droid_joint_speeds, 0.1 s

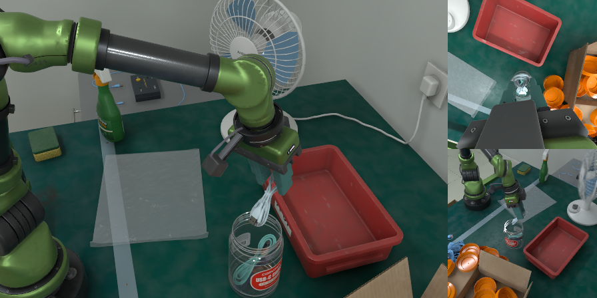R joints 42 9 33 101 -14 68 -65, 422 -59 991, 27 11 -96, 55 -83 6, 31. Camera 198 -542 1490, 21 74 -64, 96 -28 0

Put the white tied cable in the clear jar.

[0.08, 0.03, -0.04, 0.36, 0.18, -0.32, -0.14, 0.71]
